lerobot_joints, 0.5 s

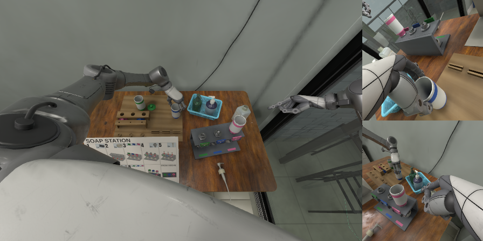R joints 35 44 -21 85 93 -84 -9, 619 -261 300, -47 33 -82, 68 73 -10, 0, tips 27 85 103, 30 114 134, 5 43 70, -11 40 63. L joints 50 43 -85 44 -43 58 66, 621 263 106, 0 0 -100, 13 99 0, 53, tips 13 -15 134, 26 -85 136, 7 -85 136, -11 -43 71. Torso joints 913. Base. Head 22 58. Camera 121 25 847, 49 20 -85, 37 -93 0
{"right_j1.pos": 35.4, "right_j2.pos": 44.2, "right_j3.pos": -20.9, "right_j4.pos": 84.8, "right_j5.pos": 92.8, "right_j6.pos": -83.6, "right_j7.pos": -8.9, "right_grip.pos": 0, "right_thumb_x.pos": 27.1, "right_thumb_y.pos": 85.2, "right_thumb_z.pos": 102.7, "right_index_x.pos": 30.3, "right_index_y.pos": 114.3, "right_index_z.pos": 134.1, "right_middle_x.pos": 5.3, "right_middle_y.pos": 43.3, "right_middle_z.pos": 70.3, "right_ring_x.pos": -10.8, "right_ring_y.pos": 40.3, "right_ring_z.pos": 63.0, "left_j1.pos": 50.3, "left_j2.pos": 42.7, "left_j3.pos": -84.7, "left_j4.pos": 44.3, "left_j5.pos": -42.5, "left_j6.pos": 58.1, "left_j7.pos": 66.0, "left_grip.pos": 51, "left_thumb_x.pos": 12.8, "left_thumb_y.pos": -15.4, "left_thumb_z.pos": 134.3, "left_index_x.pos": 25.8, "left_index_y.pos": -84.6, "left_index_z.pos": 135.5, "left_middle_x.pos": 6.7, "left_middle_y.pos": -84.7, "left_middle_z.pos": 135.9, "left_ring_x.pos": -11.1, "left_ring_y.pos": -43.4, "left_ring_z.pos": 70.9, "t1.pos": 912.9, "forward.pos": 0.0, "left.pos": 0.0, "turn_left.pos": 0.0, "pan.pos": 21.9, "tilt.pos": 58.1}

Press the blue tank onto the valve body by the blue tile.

{"right_j1.pos": 35.3, "right_j2.pos": 44.2, "right_j3.pos": -20.9, "right_j4.pos": 84.9, "right_j5.pos": 92.8, "right_j6.pos": -83.6, "right_j7.pos": -8.9, "right_grip.pos": 0, "right_thumb_x.pos": 27.4, "right_thumb_y.pos": 85.6, "right_thumb_z.pos": 102.1, "right_index_x.pos": 30.8, "right_index_y.pos": 118.2, "right_index_z.pos": 131.8, "right_middle_x.pos": 5.6, "right_middle_y.pos": 43.2, "right_middle_z.pos": 70.0, "right_ring_x.pos": -10.8, "right_ring_y.pos": 40.1, "right_ring_z.pos": 63.7, "left_j1.pos": 51.4, "left_j2.pos": 44.7, "left_j3.pos": -84.9, "left_j4.pos": 48.5, "left_j5.pos": -43.5, "left_j6.pos": 57.5, "left_j7.pos": 68.4, "left_grip.pos": 33, "left_thumb_x.pos": 16.4, "left_thumb_y.pos": -56.9, "left_thumb_z.pos": 122.1, "left_index_x.pos": 23.7, "left_index_y.pos": -61.9, "left_index_z.pos": 130.8, "left_middle_x.pos": 6.0, "left_middle_y.pos": -63.3, "left_middle_z.pos": 128.7, "left_ring_x.pos": -11.1, "left_ring_y.pos": -43.5, "left_ring_z.pos": 66.1, "t1.pos": 912.9, "forward.pos": 0.0, "left.pos": 0.0, "turn_left.pos": 0.0, "pan.pos": 21.8, "tilt.pos": 58.1}
